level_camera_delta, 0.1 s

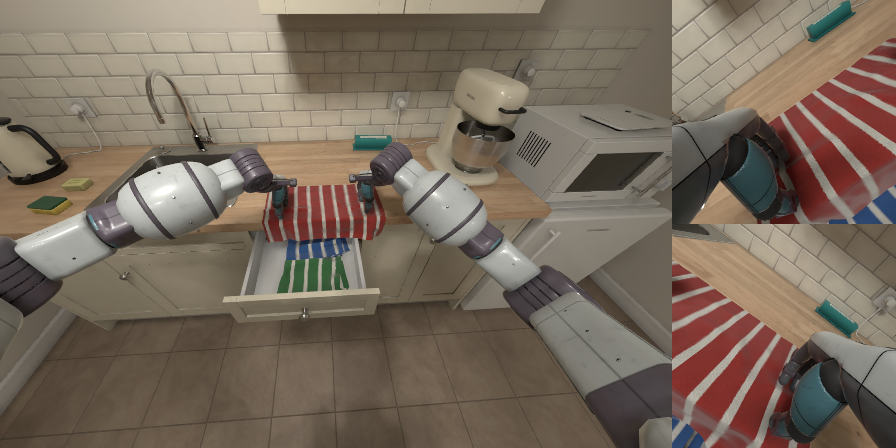R 106 517 627, 0 100 0, -12 0 99, 43, tips 21 26 153, 30 90 154, 6 89 154. L -191 517 599, 0 100 1, 3 1 -100, 44, tips 21 -24 153, 30 -89 154, 6 -89 154. Base. Head -5 45. Camera 1448, 0 71 71, 100 0 0

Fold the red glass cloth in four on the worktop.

R500504501499500500493t500504500i500497500m500496500 L500503501500500500492t501496500i500505500m500505500 B500500500
